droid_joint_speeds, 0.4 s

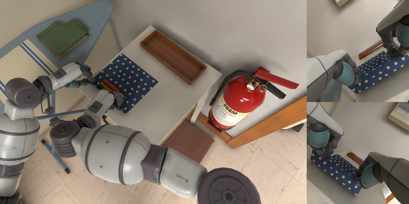R joints 109 -2 -102 94 -158 99 -73, 712 270 82, 39 -6 -92, 91 -13 39, 0, tips 21 49 154, 31 63 155, 7 61 155. L joints 41 34 11 106 53 -64 -18, 763 424 82, 38 -13 -92, -87 29 -40, 0, tips 20 -49 154, 28 -63 155, 6 -60 154. Torso joints 413. Base. Camera 537 -27 782, 32 21 -93, 41 -91 -6

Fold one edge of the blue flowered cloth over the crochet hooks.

[0.09, 0.09, 0.10, -0.23, 0.49, -0.37, -0.21, 1.00, 0.000, 0.000, 0.000, 0.000, 0.000, 0.000, 0.000, 0.000, 0.000, 0.43, 0.07, -0.38, -0.28, -0.20, -0.39, 0.21, 1.00, 0.000, 0.000, 0.000, 0.000, 0.000, 0.000, 0.000, 0.000, 0.000, -0.002, 0.000, 0.000, 0.000]
